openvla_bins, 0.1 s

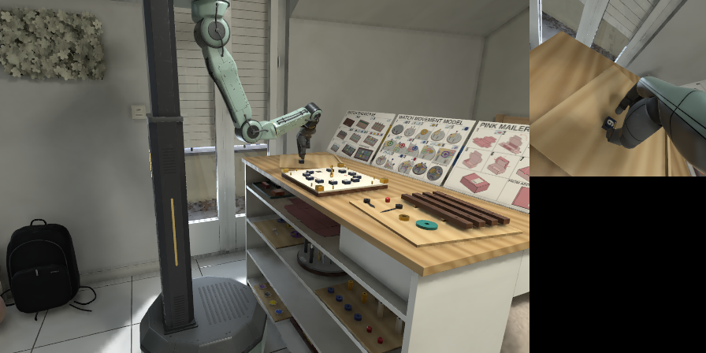R 195 -115 1696, 0 97 25, -9 -25 96, 22, tips 20 28 148, 20 85 150, 8 52 89, -13 49 79. Base. Camera 371, 0 -97 -25

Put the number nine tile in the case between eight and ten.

128 132 129 128 128 128 36 128 130 128 129 126 128 128 128 128 128 128 128 128 128 128
